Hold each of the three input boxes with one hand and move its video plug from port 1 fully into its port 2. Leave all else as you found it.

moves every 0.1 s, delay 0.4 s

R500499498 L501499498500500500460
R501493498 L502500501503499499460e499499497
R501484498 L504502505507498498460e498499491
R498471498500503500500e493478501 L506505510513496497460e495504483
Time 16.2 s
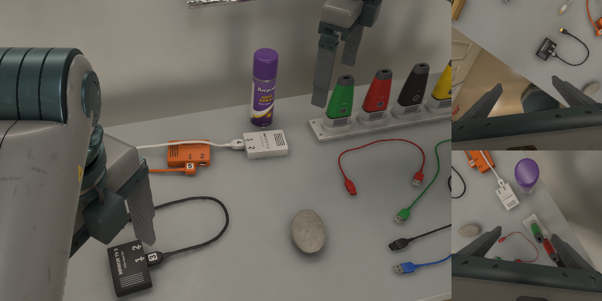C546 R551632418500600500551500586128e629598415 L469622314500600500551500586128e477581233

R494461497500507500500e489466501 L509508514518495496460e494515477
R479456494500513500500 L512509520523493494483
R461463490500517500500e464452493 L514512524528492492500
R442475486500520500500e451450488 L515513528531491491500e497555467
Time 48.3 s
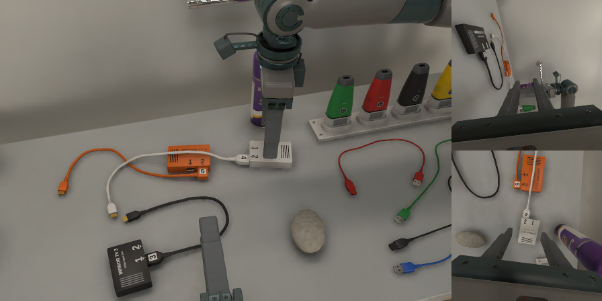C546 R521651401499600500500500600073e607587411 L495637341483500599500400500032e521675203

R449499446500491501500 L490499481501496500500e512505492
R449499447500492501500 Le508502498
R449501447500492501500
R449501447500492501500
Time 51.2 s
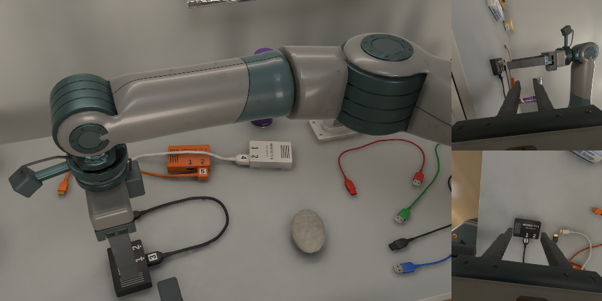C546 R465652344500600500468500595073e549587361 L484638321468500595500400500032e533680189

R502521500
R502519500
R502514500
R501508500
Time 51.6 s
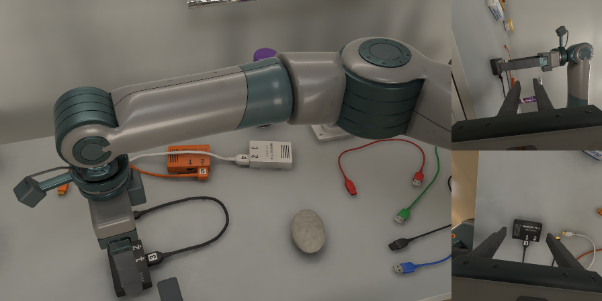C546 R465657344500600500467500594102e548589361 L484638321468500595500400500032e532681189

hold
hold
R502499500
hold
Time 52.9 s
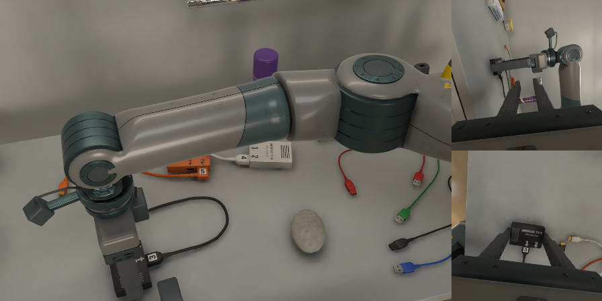C546 R465665344500600500467500594079e548594360 L484638321468500595500400500032e532681189

R502452501500509500500 L501499501
R501448502500511500500e498470497 L499499507e497499502
R501452503500511500500 L497499515
R500461505500509500500 L493499526
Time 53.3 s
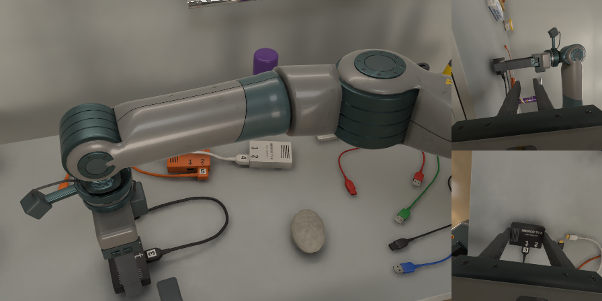C546 R465661344500600500468500595079e548592361 L484638321468500595500400500032e532681189

R500472506500507500500 L491499534
R501483505 L489499535499499500500
R501491502500502500500 L491498533
L493499526
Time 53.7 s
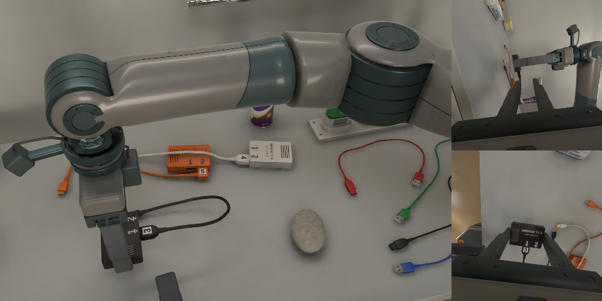C546 R464644344500600500480500598079e548583361 L483638324468499595500400499032e531680190

L495499519
L497498511
R502499500
hold
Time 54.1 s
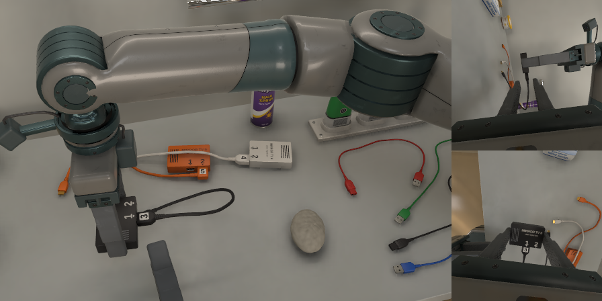C546 R464639346500600500485500599079e548579360 L479638336467500594500400500032e529680202

hold
hold
L499499508500501501500
L496499516
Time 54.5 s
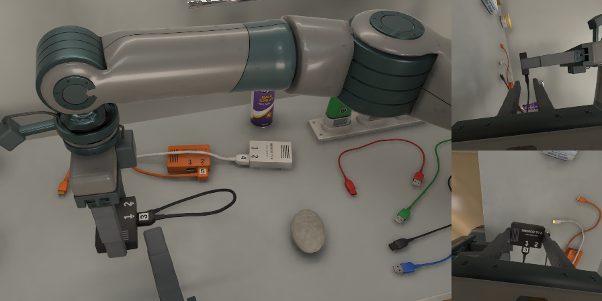C546 R464639346500600500485500599079e548579360 L478637339467500594500400500032e527679207

L494499524500502501500
L493499527
L494499524
L496499518
L498499510
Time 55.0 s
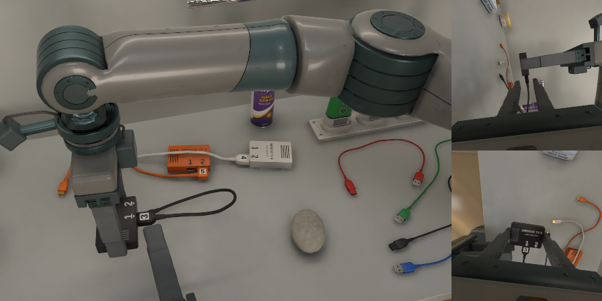C546 R464639346500600500485500599079e548579360 L477637342468500595501400500032e526679209

L500499504
hold
hold
hold
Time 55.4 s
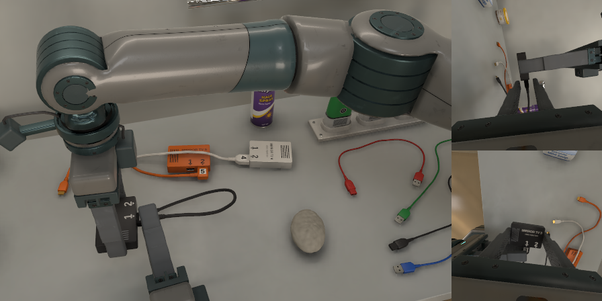C546 R464639346500600500485500599079e548579360 L474637350469500595501400500032e523676216

hold
L501499500500500500468
hold
hold
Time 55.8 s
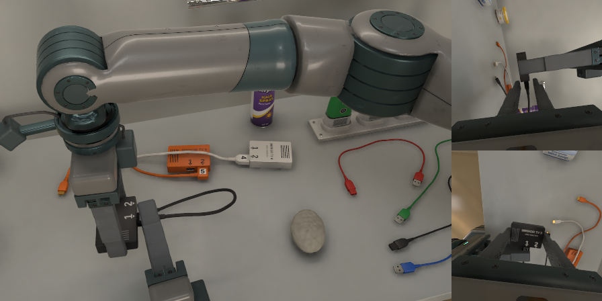C546 R464639346500600500485500599079e548579360 L474637351469500595501400500032e523676217

hold
hold
hold
L503499500
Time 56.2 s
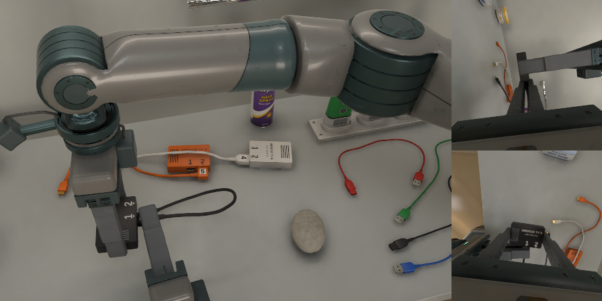C546 R464639346500600500485500599079e548579360 L474637351469500595501400500010e523676217

L505499500
L509499501
L512498501
L515498502
L516498503
L514498506
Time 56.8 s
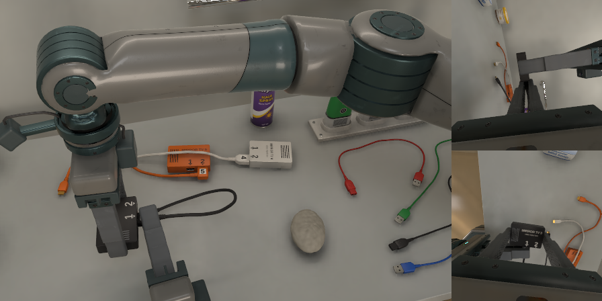C546 R464639346501600500485500599079e548579360 L474637351469500595501400500009e523676217

L507499509
L502499512
L499499513
L496498511
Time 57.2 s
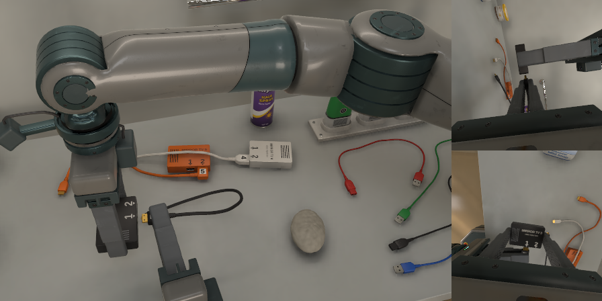C546 R464639346500600500485500599079e548579360 L478637352469500595501400500009e526678218

L495498507
L494499503
L495499501
L496499500
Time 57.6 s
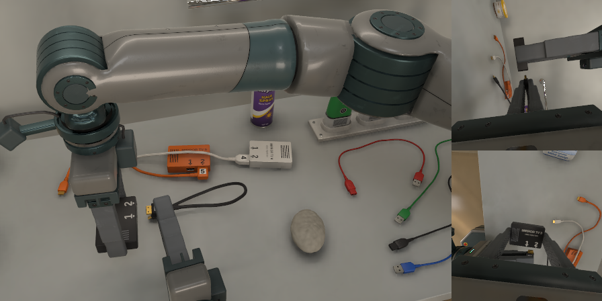C546 R464639346500600500485500599079e548579360 L479637356469500595501400500009e527678221

hold
hold
hold
L501498499
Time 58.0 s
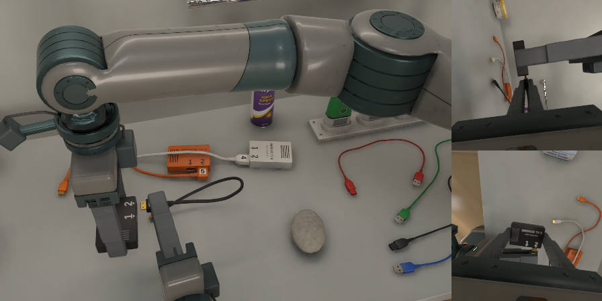C546 R464639346500600500485500599079e548579360 L476637357469500595501400500009e525677223

L500498499
L499498499
L498499499
L496499499
L494499499
L491498498
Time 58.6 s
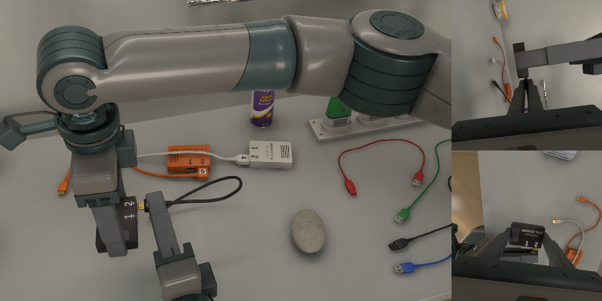C546 R464639346500600500485500599079e548579360 L476637357469500595501400500009e525676223

L487498497
L485499497
L483499497
L484499497
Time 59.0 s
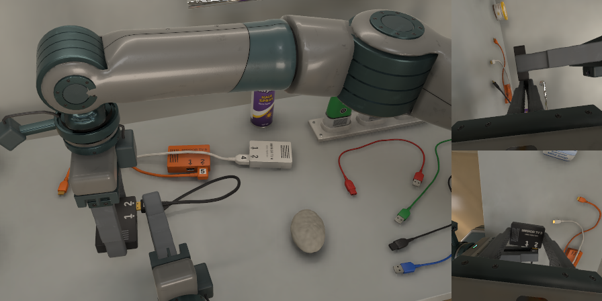C546 R464639346500600500484500599079e548579360 L474637357469500595501400500009e523675222

L486499498
L491499498
L497499499
L503499500
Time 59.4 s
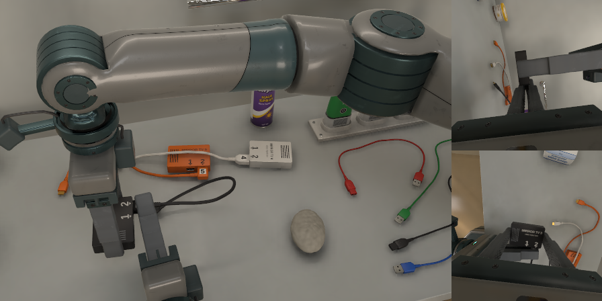C546 R463639346498600500483500599079e548579360 L472637357471500596501400500010e520673220

L508499500
L509499500
L508499500
L506498500
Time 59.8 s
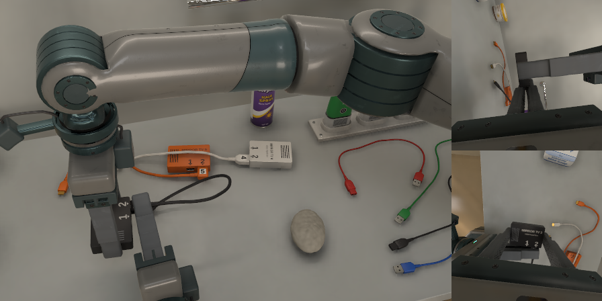C546 R462639345498600499483500599079e548579360 L471637357471500596501400500009e519673220

L505498500
R500499500500500501500
hold
hold
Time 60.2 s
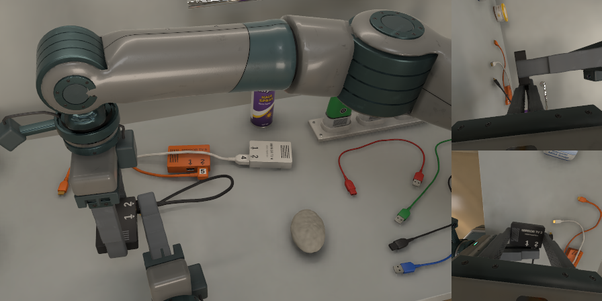C546 R464639346501600499485501599079e548579360 L473637357469500595501400500009e522675222

L501499500500500500500
hold
hold
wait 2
L501499500
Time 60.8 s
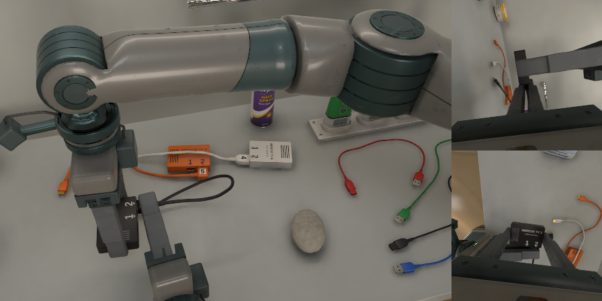C546 R464639346501600500485501599079e548579360 L473637357469500595501400500009e523675222

hold
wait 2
L502499499500500500523
hold
hold
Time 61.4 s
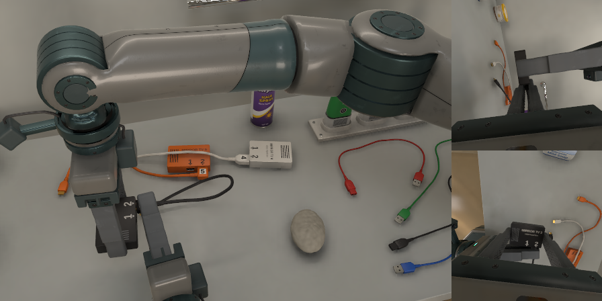C546 R464639346500600499485501599079e548579360 L473638357469500595501400501009e523675222

hold
L502498498
L507498488
R502500499 L512498475
R503505495500498500500 L517499459
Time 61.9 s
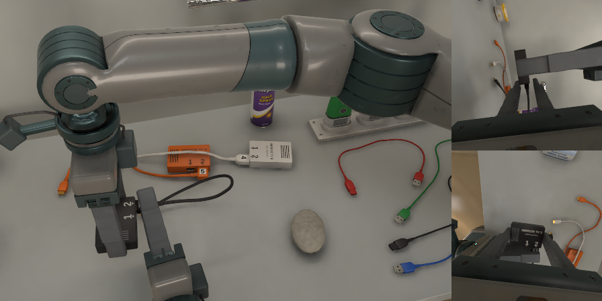C546 R464639346500600499485501599079e548579360 L473638357469500595500400501032e523675222

R504512491500496500500 L519498448
R505525489500493500500 L519499445
R505535490500490500500 L518499448
R504542493500489500500 L515499458501501500500
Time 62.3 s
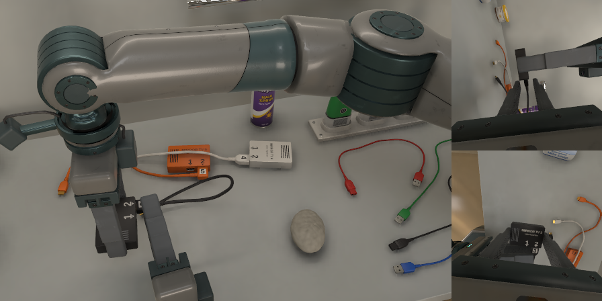C546 R464639346500600499485501599079e548579360 L475637352468501595500400501032e524676219

R503543496500489500500 L512499468
R502539498500492500500 L507499481
R502533499 L504499491
R502524500500498501500
